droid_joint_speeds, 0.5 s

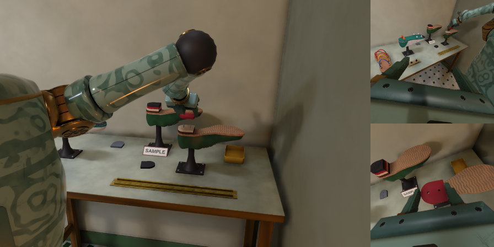R joints 61 137 -78 119 68 -38 -100, 251 -705 250, 43 -58 -69, -80 -60 -1, 60. L joints 57 55 -30 128 -83 67 -51, 405 96 346, 6 -94 -33, -100 -4 -7, 110. Torso joints 283. Base. Camera -555 -99 576, 75 -56 -34, -59 -81 2

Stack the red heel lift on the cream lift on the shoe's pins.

[0.14, -0.06, -0.25, -0.08, -0.26, 0.30, -0.20, 0.54, 0.00, 0.00, 0.00, 0.00, 0.00, 0.00, 0.00, 0.00, 0.000, 0.000, 0.000, 0.000]
